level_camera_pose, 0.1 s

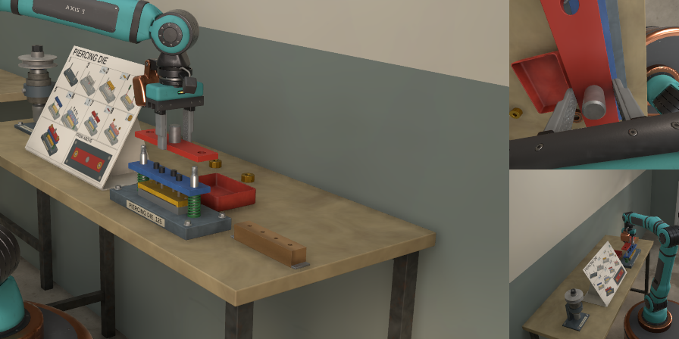R -150 434 1687, 0 100 0, -79 0 -62, 50. Base. Camera 590, 1 28 96, 100 -3 0
R462608672500600500421500438050 B500500500

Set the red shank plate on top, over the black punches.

R459609670500600500421500438040
